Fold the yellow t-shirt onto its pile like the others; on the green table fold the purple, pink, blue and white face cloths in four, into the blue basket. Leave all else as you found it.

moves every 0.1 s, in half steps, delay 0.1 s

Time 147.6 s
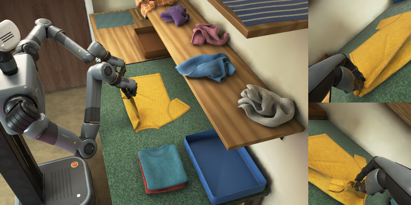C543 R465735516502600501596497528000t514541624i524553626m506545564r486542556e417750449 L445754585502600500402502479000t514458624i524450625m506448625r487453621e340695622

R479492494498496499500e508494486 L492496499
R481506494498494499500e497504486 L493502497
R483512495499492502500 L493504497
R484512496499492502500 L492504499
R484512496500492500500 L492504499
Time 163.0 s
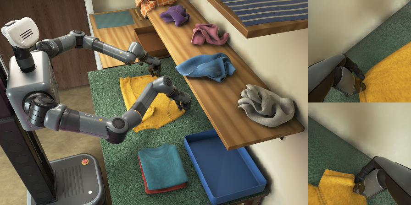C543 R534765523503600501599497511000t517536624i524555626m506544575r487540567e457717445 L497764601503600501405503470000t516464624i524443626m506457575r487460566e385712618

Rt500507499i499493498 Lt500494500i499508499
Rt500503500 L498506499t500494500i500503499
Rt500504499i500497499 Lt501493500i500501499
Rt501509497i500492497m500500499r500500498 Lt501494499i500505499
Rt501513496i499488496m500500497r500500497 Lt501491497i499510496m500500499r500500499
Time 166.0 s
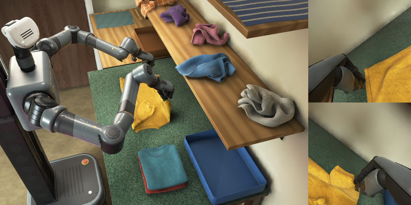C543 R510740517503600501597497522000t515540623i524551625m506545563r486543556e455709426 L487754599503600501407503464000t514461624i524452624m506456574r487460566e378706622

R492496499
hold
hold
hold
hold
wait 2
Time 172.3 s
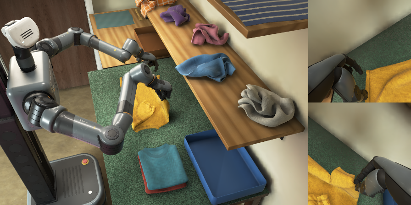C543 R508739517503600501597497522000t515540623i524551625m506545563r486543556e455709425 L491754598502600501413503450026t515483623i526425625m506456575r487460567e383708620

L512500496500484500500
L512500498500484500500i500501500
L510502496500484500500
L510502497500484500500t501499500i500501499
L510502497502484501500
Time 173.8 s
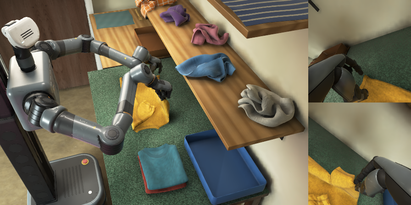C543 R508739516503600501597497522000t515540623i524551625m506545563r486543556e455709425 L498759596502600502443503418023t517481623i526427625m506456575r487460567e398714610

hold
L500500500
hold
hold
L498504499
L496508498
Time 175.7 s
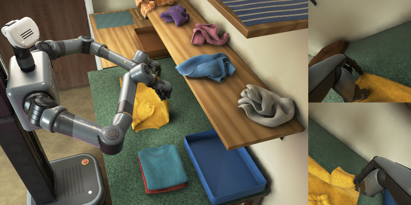C543 R508739517503600501597497522000t515540623i524551625m506545563r486543556e455709425 L497764595502600502444503417022t517480623i526428625m506456575r487460567e398716609

L495502496t500495500i499506500
L496502494t500495500i500506500
L496500494t500496500i500506500
L496502494t500495500i500507500
L495502496t500495500i500507500
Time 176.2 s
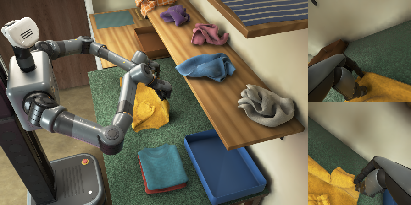C543 R508739516503600501597497522000t515540623i524551625m506545563r486543556e455709425 L496764594502600502444503417010t517473624i525436625m506456575r487460567e397716609

L495502496i499508499
L498502495t499495500i499508499
L498502495t499495500i499508499
L496500494t500495500
Lt500494500i499506499
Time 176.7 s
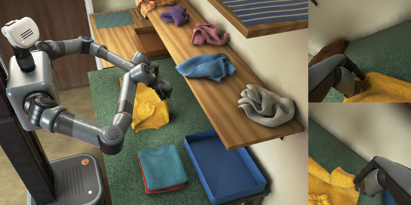C543 R508739516503600501597497522000t515540623i524551625m506545563r486543556e455709425 L495764593502600502444503417000t517466624i524446625m506456575r487460567e397717609

Lt500494500i499506499
Lt500494499
Lt500492499
Lt501493498r500500499
Lt501490497i499510497m500500498r500500497
Lt502486495i499514495m500500497
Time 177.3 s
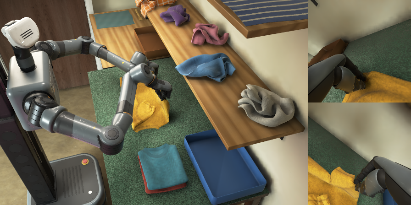C543 R508739516503600501597497522000t515540623i524551625m506545563r486543556e455709425 L494764592501600502444503417000t516462625i524448625m506456575r487460566e397717609

Lr500500497
Li499513495m500500497r500500497
Lt503487496m500500497r500500497
Lm500500497r500500497
Lm500500497r500500497
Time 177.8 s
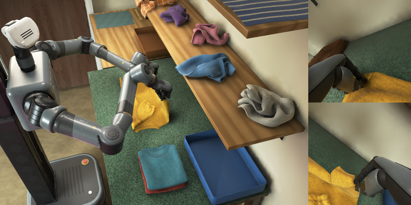C543 R508739516503600501597497522000t515540623i524551625m506545563r486543556e455709425 L494764592501600502444503417000t514458623i524453624m506456570r487459561e397717609

Li499510495m500500497
Lt504488496m500500497r500499497
L500498500m500500497
L500492500m500500497
L500488500m500499498r500499499
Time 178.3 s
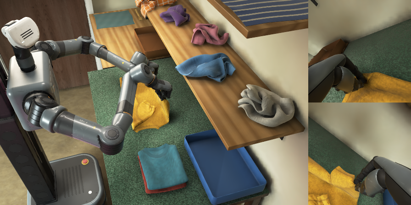C543 R508739517503600501597497522000t515540623i524551625m506545563r486543556e455709425 L494764592501600502444503417000t513457623i524452624m506456565r487459557e397717609

L500486500
L500488500m500499499r500499499
hold
hold
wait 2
L499498502500502500500i499510496
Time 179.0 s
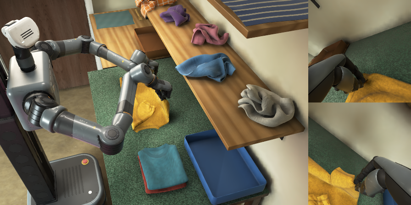C543 R508739517503600501597497522000t515540623i524551625m506545563r486543556e455709425 L494761592501600502444503417000t513457623i524452624m506455563r486457556e397716610

L499498502499504502500t504496498i500504498m500501502r500500502
L497498501499504502500t503512501i501488502m500501507r500501505
L499498502497504501500t501524500i502476502r500502509
L499498502497504501500t501524500i502474501m500501508r500502508
L497498501500504500500t501517500i502481500m500500506
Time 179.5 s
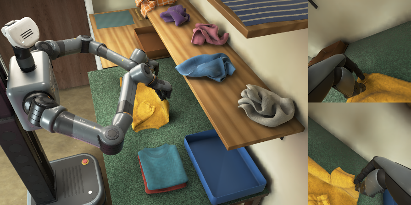C543 R508739516503600501597497522000t515540623i524551625m506545563r486543556e455709425 L494761593500600501441501419009t515472624i525437626m506456570r487459563e396715610

L497498501500506500500
L499498502497506501500i500497499r500500501
L499498502497504501500
L499498502499504502500
L499498502499504502500
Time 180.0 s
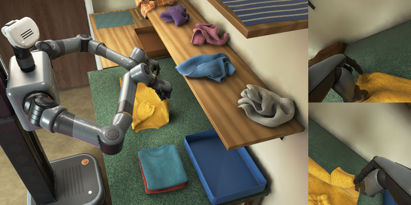C543 R508739517503600501597497522000t515540623i524551625m506545563r486543556e455709425 L494761593500600500438500422027t516484623i526424625m506456575r487460567e395715611

L499498502500504500500
hold
hold
L500500500498502499500
hold
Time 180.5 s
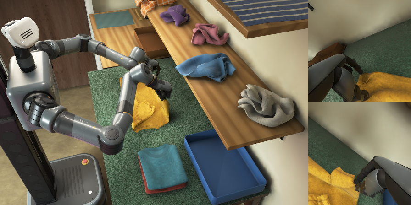C543 R508739517503600501597497522000t515540623i524551625m506545563r486543556e455709425 L494760593499600500436499423028t516484624i526424625m506456575r487460567e395715612

L498500499500504500500
L499500497502508501500
L499500497502510501500
L499500497501508498500
L499502497501508498500
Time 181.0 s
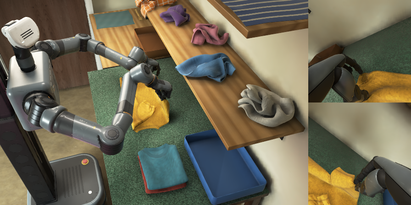C543 R508739516502600501597497522000t515540623i524551625m506545563r486543556e455709425 L494761593499600500431499428028t516484624i526424625m506456575r487460567e393714613

L499502497500510500500
L499502497500510500500
L499502497500508500500
L499502497501508498500
L499500497501510498500
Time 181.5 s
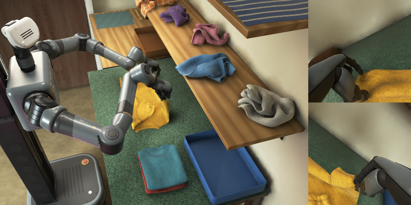C543 R508739517502600501597497522000t515540623i524551625m506545563r486543556e455709425 L493761592500600500425500434028t516484624i526424625m506456575r487460567e392714614

L499500497500510500500
L501500498500508500500
L500502500500508500500
L498502499501508498500e493490508
L498500499501506498500e496492505
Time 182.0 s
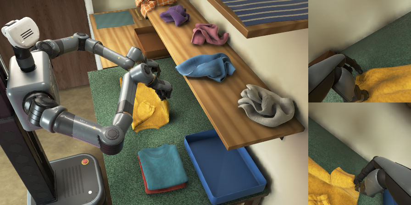C543 R508739516502600501597497522000t515540623i524551625m506545563r486543556e455709425 L493762592501600501420501440028t516484624i526424625m506456575r487460567e390714615

L501500498500504500500
L501500498
hold
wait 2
L500506500
L500512500
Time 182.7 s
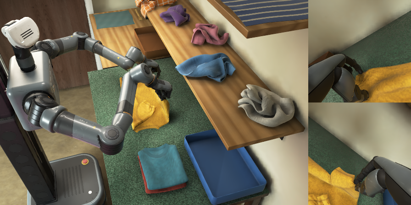C543 R508739517503600501597497522000t515540623i524551625m506545563r486543556e455709425 L493762592501600501418501442028t516484624i526424625m506456575r487460567e390713615

L498514499
L498512499
L500508500
hold
Lt501499500
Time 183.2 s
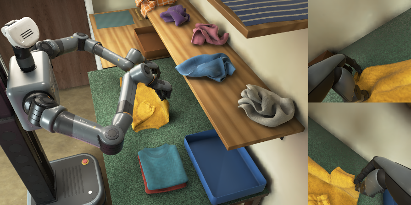C543 R508739516503600501597497522000t515540623i524551625m506545563r486543556e455709425 L493764592501600501418501442028t516484624i526424624m506456575r487460567e389714615

Li500500501
hold
hold
L500504500
Lt501499500
Lt501498500
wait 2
L498504499t500494500i499507500
Lt500489500i499512499
L496504498t500488500i499514499
Lt500489500i499508499
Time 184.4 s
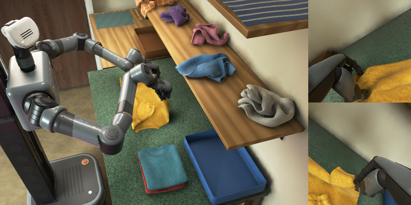C543 R508739516503600501597497522000t515540623i524551625m506545563r486543556e455709425 L493764591501600501418502442021t517480624i526428626m506456575r487460567e389714615

L496504498t500495500i499506500
Lt501498499i500501500
L498506499t501494498i500506498m500500499r500500499
Lt501489497i499510497m500500497r500500497
L496504498t501488497i499511497
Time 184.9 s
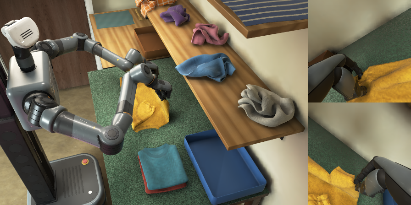C543 R508739516503600501597497522000t515540623i524551625m506545563r486543556e455709425 L492764591501600501418501442010t516474623i525438625m506456575r487460566e389715615

Lm500500497r500500497
Lt501495499m500500497r500500497
Lm500500497r500500497
Lt501496499i500503499m500500497r500500497
Lm500500497r500500497
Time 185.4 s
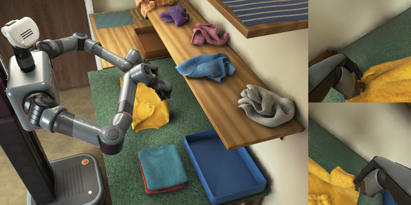C543 R508739516503600501597497522000t515540623i524551625m506545563r486543556e455709425 L492765591501600501418501442000t517465622i524447622m506456570r487460562e389715615

Lt501497500i500502500m500500497
Lt500499500i500501500m500500497r500499498
Lt500498500
Lt501495499i500505499m500499498r500499499
Lt501494499r500499499
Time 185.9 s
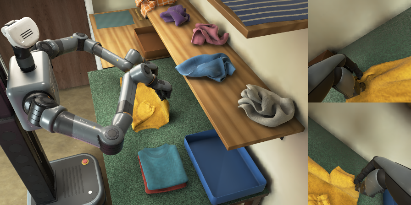C543 R508739516503600501597497522000t515540623i524551625m506545563r486543556e455709425 L492765591501600501418501442000t517464622i524447623m506455564r487458558e389715615

Li500505498r500499499
L500504500t501493498i500506497m500500499r500499499
hold
hold
Lt501493498
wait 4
L501500503
L500494504
L500490504
L498488504
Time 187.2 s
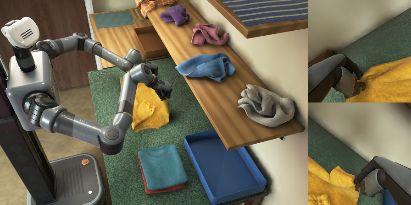C543 R508739517502600501597497522000t515540623i524551625m506545563r486543556e455709425 L492764591501600501418501442000t517464622i524447623m506455563r486457557e389715616

L498488504
L498488504
L496488505500504500500
L493488508500508500500
L492488510500510500500
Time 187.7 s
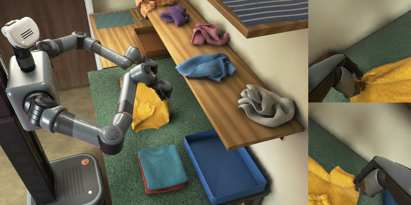C543 R508739516502600501597497522000t515540623i524551625m506545563r486543556e455709425 L491761592501600501417501444000t517464622i524447623m506455563r486457557e388713616

L492488510500512500500
L491488507500512500500
L490488509500510500500
L492488510500510500500
L492490510500510500500
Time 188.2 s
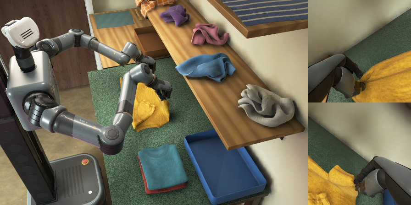C543 R508739516502600501597497522000t515540623i524551625m506545563r486543556e455709425 L489757595501600501412501453000t517464622i524447623m506455563r486457557e383710619

L496492505
hold
L500500500
hold
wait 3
R490508498 L497502497
